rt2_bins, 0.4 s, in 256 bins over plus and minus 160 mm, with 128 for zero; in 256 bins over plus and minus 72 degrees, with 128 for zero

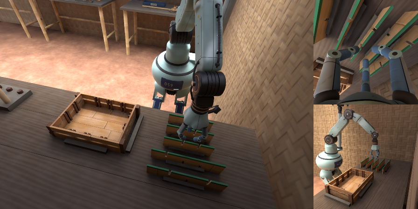R 502 128 907, 3 0 -100, 99 9 3, 36, tips 0 -26 146, 22 13 147, -22 13 146. Base. Camera 879 41 1421, -70 -11 -71, -21 97 6

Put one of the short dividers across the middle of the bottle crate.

0 126 134 118 127 131 120 190 128 128 128 128 128 128 128 128 128 128 128 128
